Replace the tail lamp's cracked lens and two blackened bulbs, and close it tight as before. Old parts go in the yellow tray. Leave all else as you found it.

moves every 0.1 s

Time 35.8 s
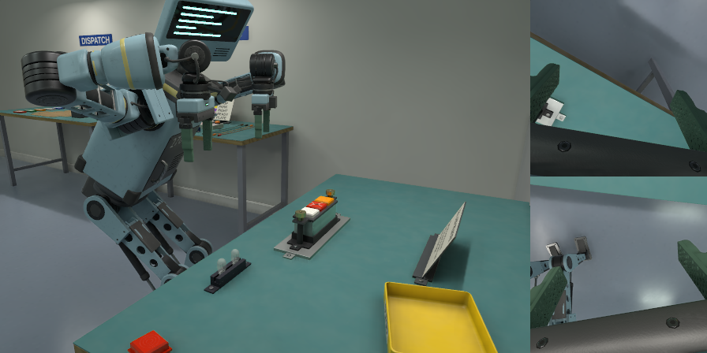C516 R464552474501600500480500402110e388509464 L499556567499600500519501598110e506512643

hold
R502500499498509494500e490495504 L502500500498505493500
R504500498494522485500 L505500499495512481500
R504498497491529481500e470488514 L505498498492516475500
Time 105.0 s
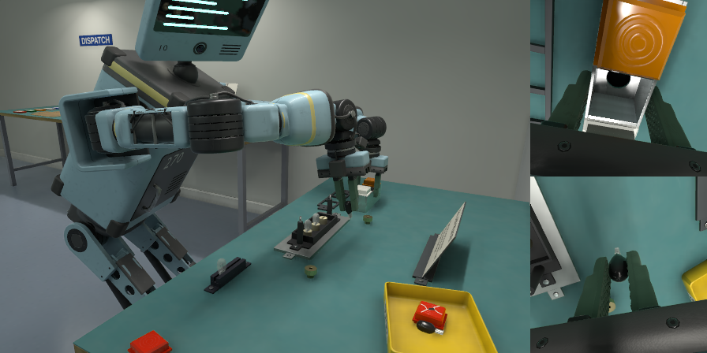C516 R551582466518598490584480450018e480527423 L584604555500600500586500449050e531545611

R512499439495500493500e480501477
R512500439496500492500e480503478
R512500439496500492500e480503480
R512499438495500492500e482504483
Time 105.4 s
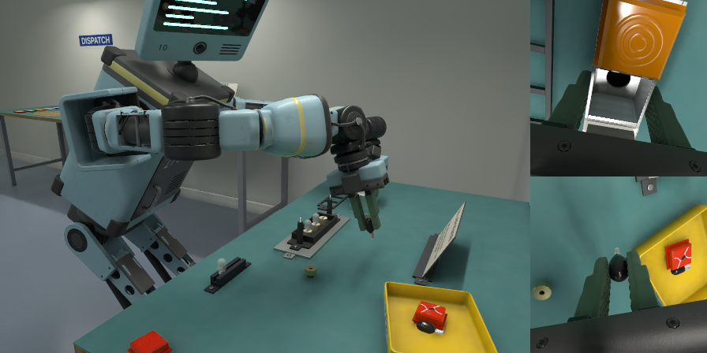C516 R557582436530594483580465452018e471528414 L584604555500600500586500449050e531545610

R513499439495500492500e484504486
R512500439495500492500e486505488
R512499440496500492500e490505491
R512499440496500492500
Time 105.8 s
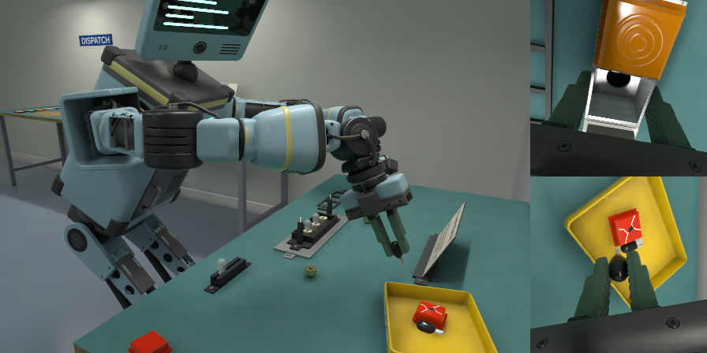C516 R563582409541588477576453455018e465530408 L584604555500600500586500449050e531545610

R511505442495500492500
R509513448495500493500
R506519468
R503522487
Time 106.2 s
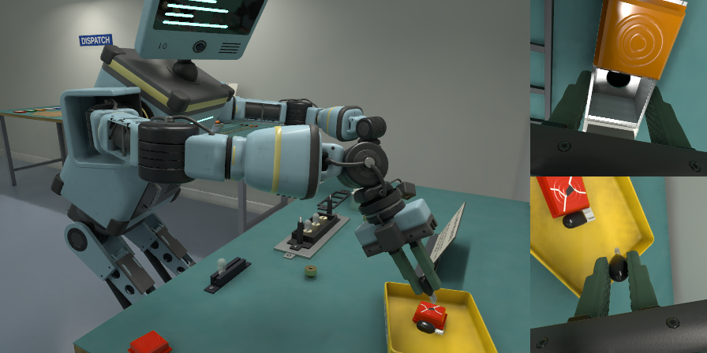C516 R567586387549582472571443458018e464535407 L584604555500600500586500449050e531545610

R502515498
hold
hold
hold
hold
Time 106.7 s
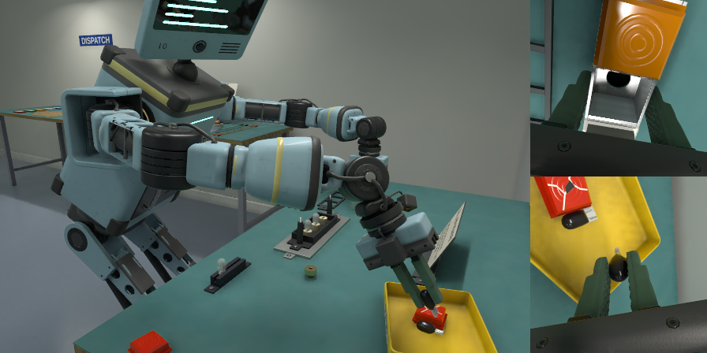C516 R568590387549582472571443458018e464537408 L584604555500600500586500449050e531545610

hold
R500501501
R500501501500500499500
R500500501
hold
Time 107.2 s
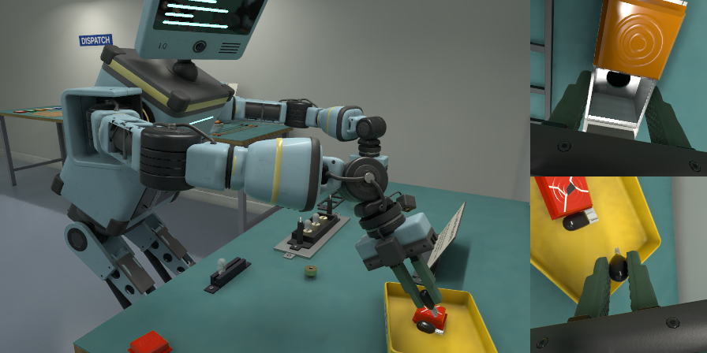C516 R568590387550582472570442458018e464537408 L584604555500600500586500449050e531545610

hold
R504510497
R509521495
R512528494
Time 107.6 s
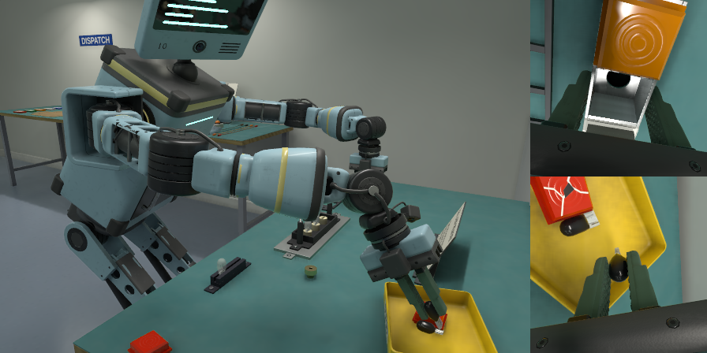C516 R571596386550582472570443458018e467540410 L584604555500600500586500449050e531545610

R512528493
R508524495500500500500
R503517498
R500509500
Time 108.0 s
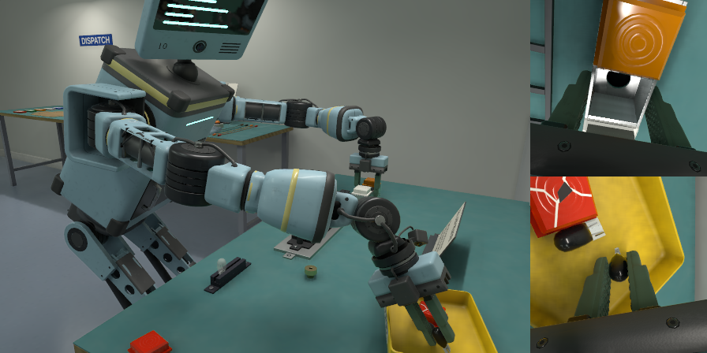C516 R573605384550582472570443458018e472546415 L584604555500600500586500449050e531545610

hold
hold
R500500500500500500514
hold
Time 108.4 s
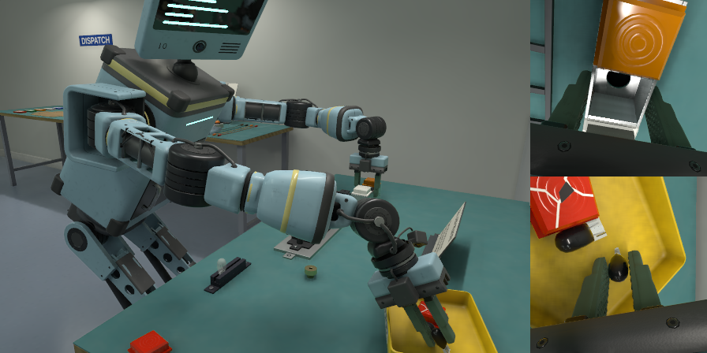C516 R573605384550582471570442458028e472546415 L584604555500600500586500449050e531545610

hold
hold
R500498500
R501488500e500490498
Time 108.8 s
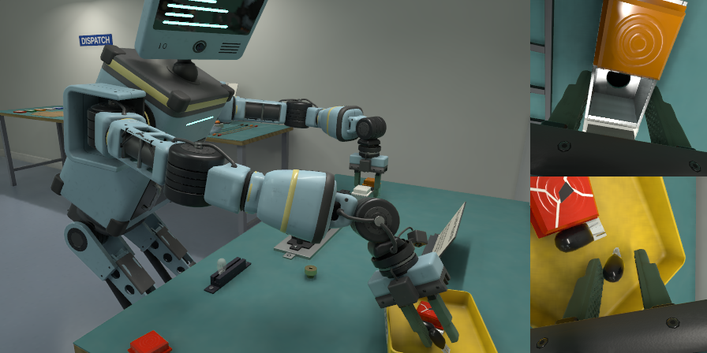C516 R573605384550582472570443458032e472546415 L584604555500600500586500449050e531545610

R499475501500500501506
R489464507501500502500
R476462513503500504500
R462475519504500506500
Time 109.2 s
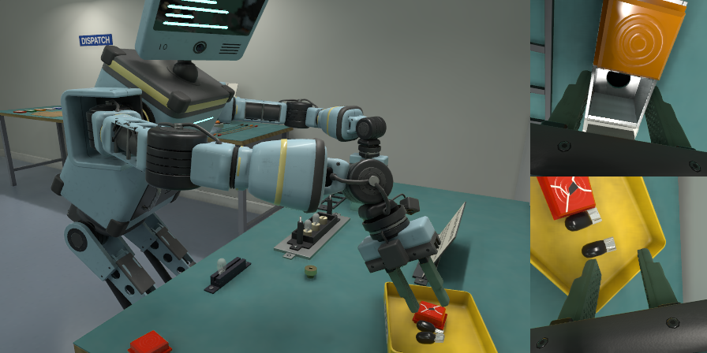C516 R566590388547585474572447456038e466538409 L584604555500600500586500449050e531545610

R453492526504500508500
R448501529505500509500e462489478
R446502530506500509500
R444502531506500509500
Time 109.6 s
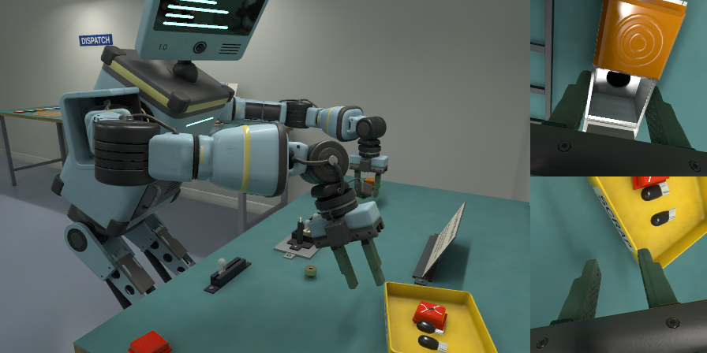C516 R543590401536591480578459453038e450533399 L584604555500600500586500449050e531545610

R444501531505500510500
R445501531505500510500
R445501531506500510500e471497491
R444501531506500510500e473497493
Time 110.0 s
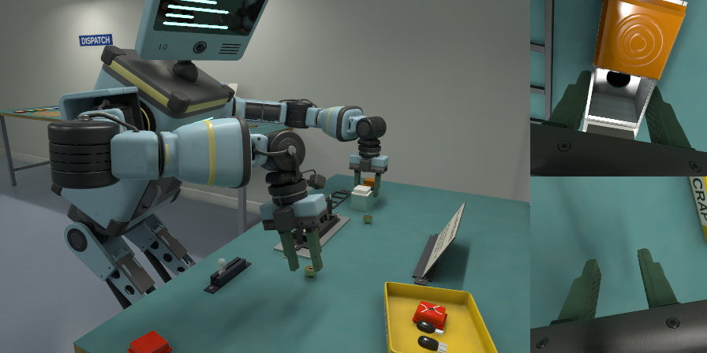C516 R518590414522597487583474451038e436532394 L584604555500600500586500449050e531545610

R444501531506500510500e474498494
R445502531506500509500
R445501532506500509500
R445500531505500510500
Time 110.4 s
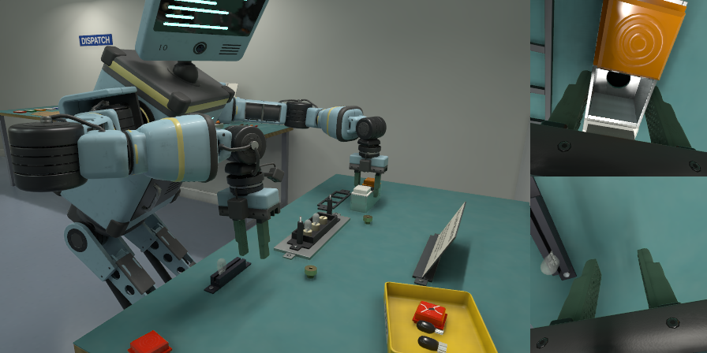C516 R497591426511599494586487450038e424533391 L584604555500600500586500449050e531545610

R448501529505500510500
R461507522504500507500
R477512513503500504500
R490510506
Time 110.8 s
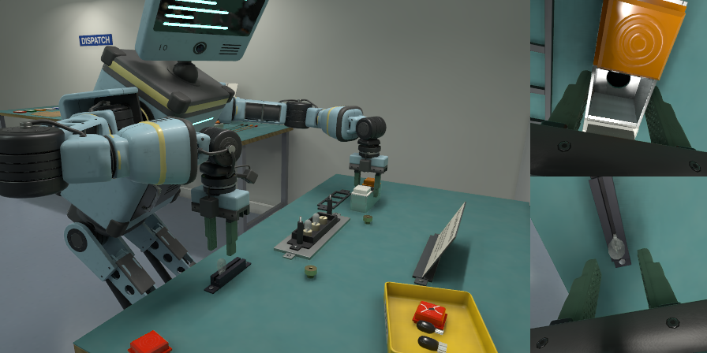C516 R479594435501600500586499449038e417534391 L584604555500600500586500449050e531545610

R497504502
R499501500500500501500
R500500500
R500501500
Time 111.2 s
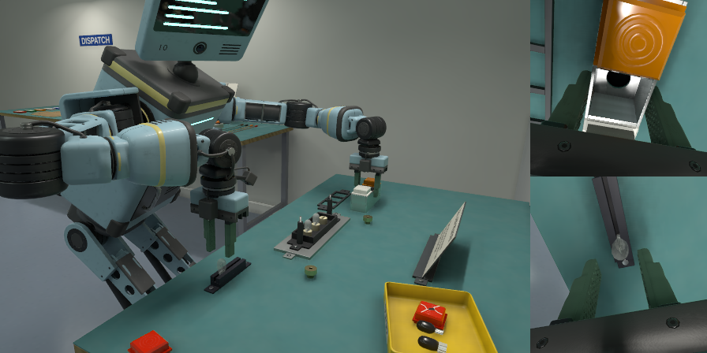C516 R479594436500600500586500449038e417535391 L584604555500600500586500449050e531545610

R501508500
R502517500500501500500e504500500
R501520500
R500519500
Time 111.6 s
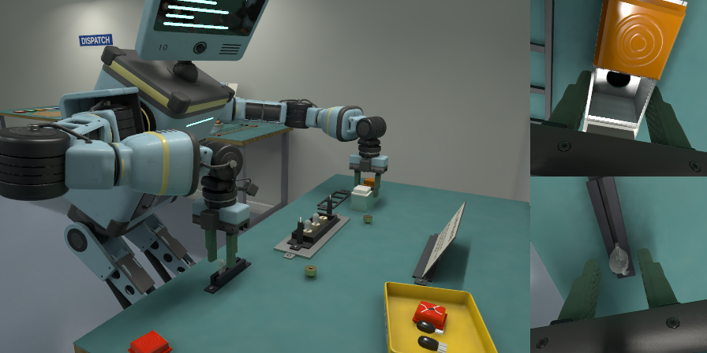C516 R479601436500600500586500449038e418535391 L584604555500600500586500449050e531545610

R500513500
hold
hold
R500499500500500500475
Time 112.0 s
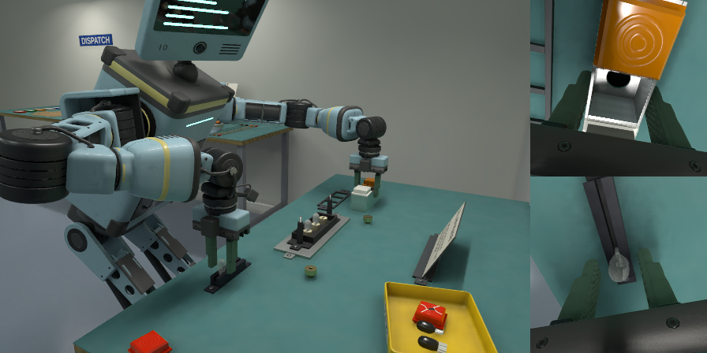C516 R479603436500600500586500449038e418536391 L584604555500600500586500449050e531545610

hold
R500500500
hold
hold
hold
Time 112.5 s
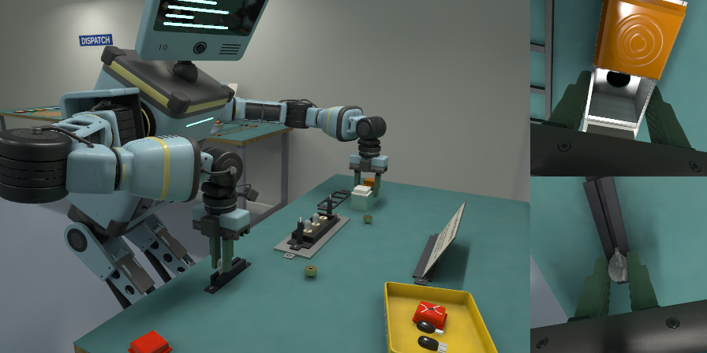C516 R479603436500600500586500449018e418536391 L584604555500600500586500449050e531545610

R500491500500500500493
R500479500500500500504
R501464501
R503456504
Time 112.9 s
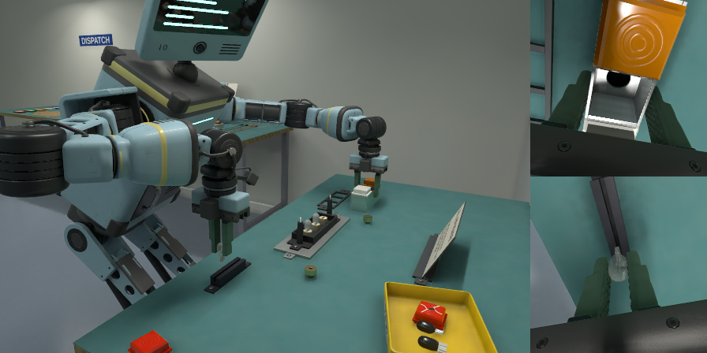C516 R480592436500600500586500449018e418534391 L584604555500600500586500449050e531545610

R514462517
R527474530e545484506
R535487539e559485512
R538496543e562488518
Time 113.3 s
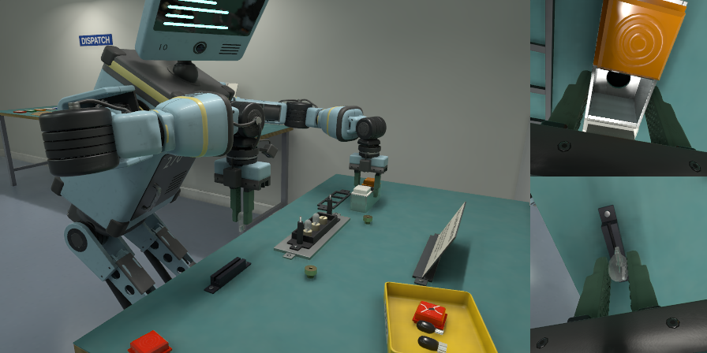C516 R492582450499600499586500449018e435528394 L584604555500600500586500449050e531545610

R539500544e560492522
R539500543e555493526
R539501543e552495530
R538501543e548496533
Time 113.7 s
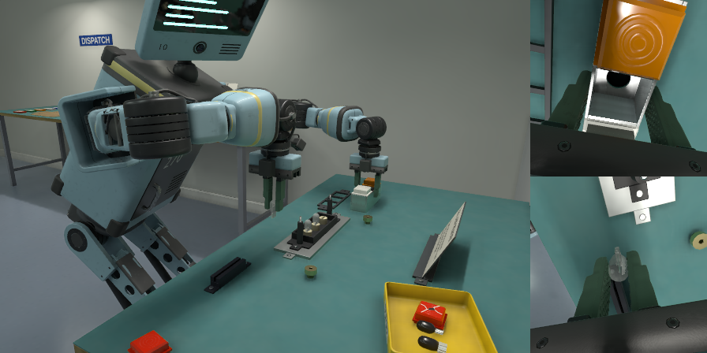C516 R509582469499600499586501449018e460525406 L584604555500600500586500449050e531545610

R538499543e544498535
R537500543e540500537
R538501543e537499541
R538501543e535499544
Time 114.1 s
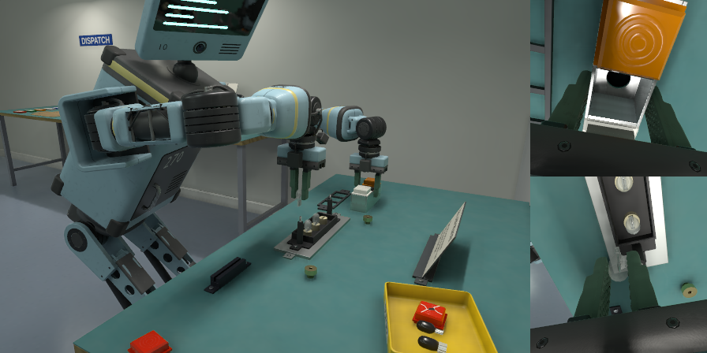C516 R525582488499600500586501449018e479524424 L584604555500600500586500449050e531545610

R538500543e530500546
R536503541
R532515535
R525527527
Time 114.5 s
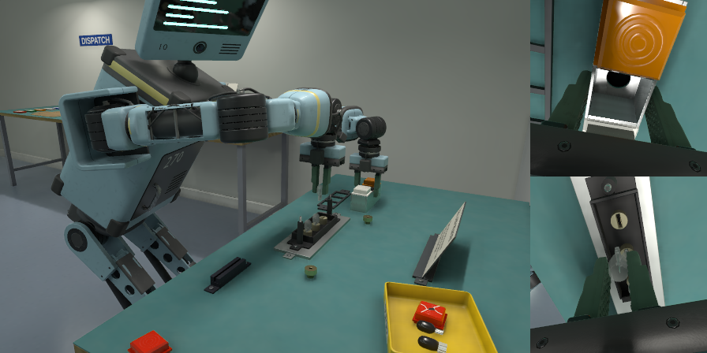C516 R540586505499600499586501449018e491526444 L584604555500600500586500449050e531545610

R514530514
R504525503
R501514498
R500505498
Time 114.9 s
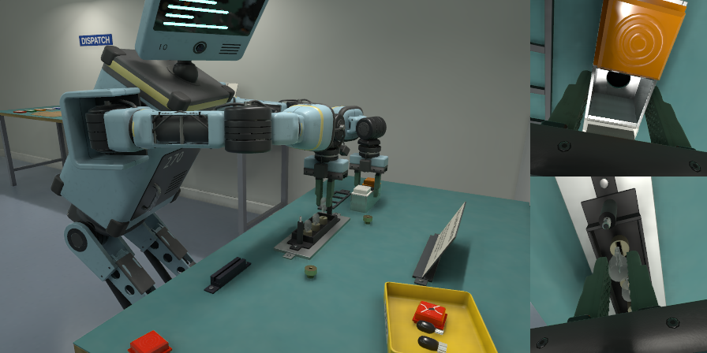C516 R542595508500600500586500449018e494532449 L584604555500600500586500449050e531545610

hold
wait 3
R500500499
hold
hold
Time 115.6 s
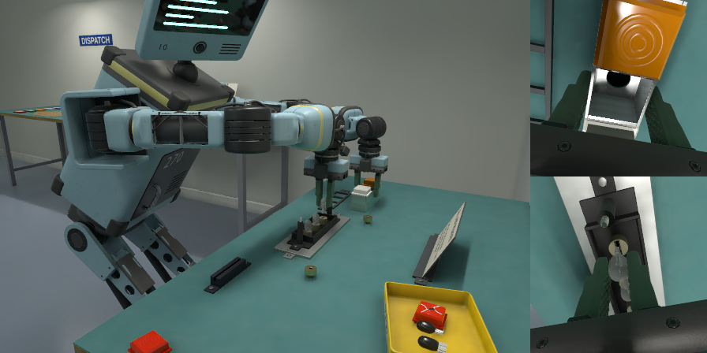C516 R542595507500600500586500449018e493532449 L584604555500600500586500449050e531545610

hold
R500506500
R500513500e500505500
R500514500e499504499
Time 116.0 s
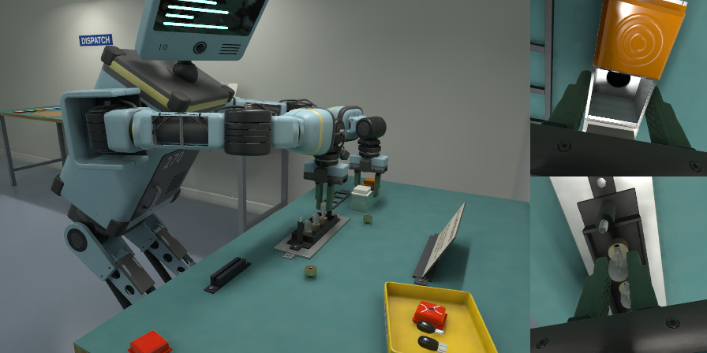C516 R542599507500600500586500449018e494534449 L584604555500600500586500449050e531545610

R500510499
R500505500
hold
hold
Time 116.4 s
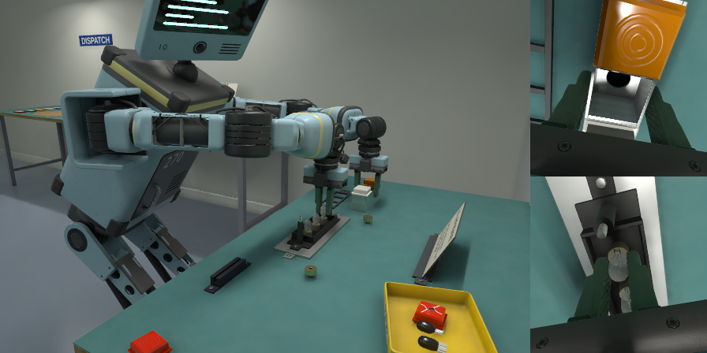C516 R542601507499600500586500449018e494535449 L584604555500600500586500449050e531545610

R500505500
R500510500
R500512500
R500514500
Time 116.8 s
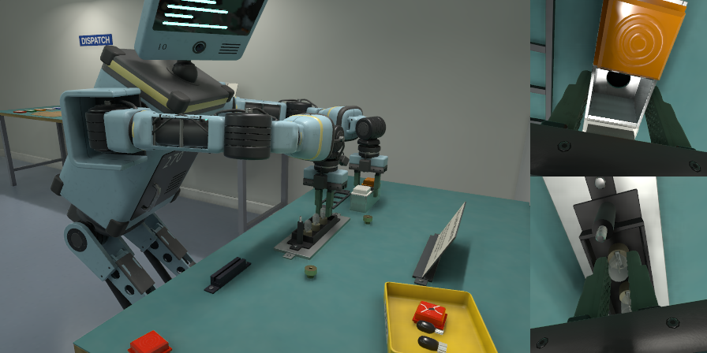C516 R542602507500600500586500449018e494536449 L584604555500600500586500449050e531545610

R500519500
R500523500
R500524500
hold
hold
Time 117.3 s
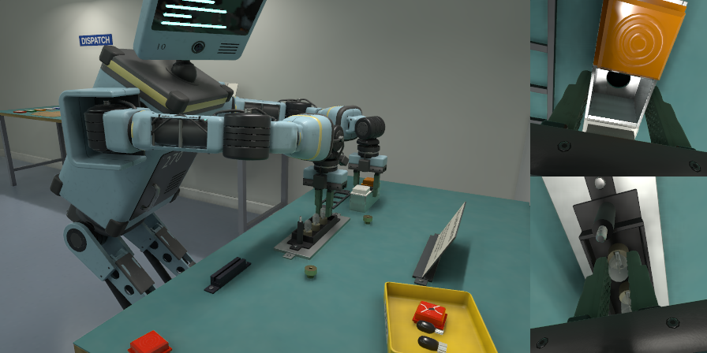C516 R542602507500600499586500448018e494536450 L583604555500600500586500449050e531545610

R500516500
R500508500
R500503500
R500499500
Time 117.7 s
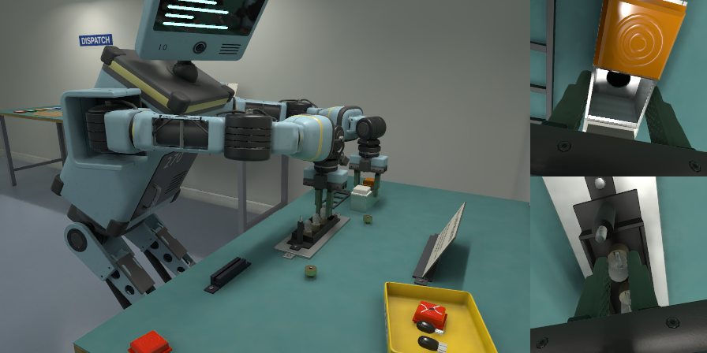C516 R542602507500600500586500449018e494536449 L584604555500600500586500449050e531545610

R500498500
hold
hold
R500499500
R500500500500500500518
